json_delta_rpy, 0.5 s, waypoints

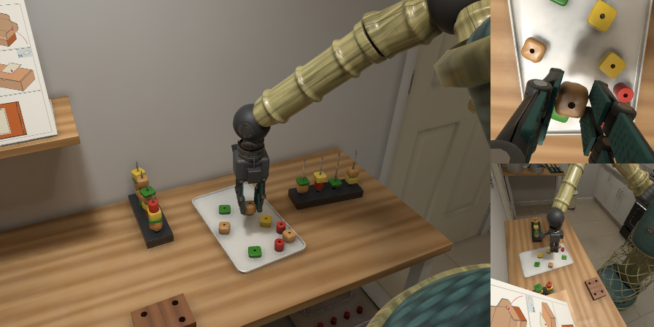R 774 -193 117, 1 0 -100, -34 -94 -1, 30. Base. Camera 30 260 814, 72 -42 -55, -50 -86 1

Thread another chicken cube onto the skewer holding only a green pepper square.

{"arm": {"position": {"x": 13.4, "y": -110.4, "z": 59.4}, "rotation": {"roll": -0.2, "pitch": 0.3, "yaw": 2.3}, "grip": 0.26}, "base": {"forward": 0.1, "left": 0.0, "turn_left": 0.0}}
